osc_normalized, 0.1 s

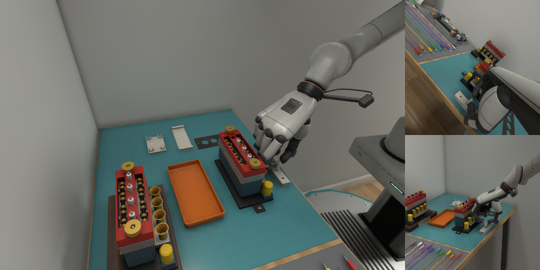R 572 54 34, 6 3 -100, 90 42 6, 8, tips 25 46 155, 25 88 157, 9 62 105, -14 57 94, -30 55 85. Base. Camera 845 469 462, -13 -80 -59, -99 16 1

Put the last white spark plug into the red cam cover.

[0.000, 0.000, 0.000, 0.000, 0.000, 0.000, 0.89, 0.000, 0.000, 0.000, 0.000, -0.008, 0.000, 0.000, 0.000, 0.000, 0.000, 0.000, 0.000, 0.000, 0.000, 0.000, 0.000, 0.000, 0.000]
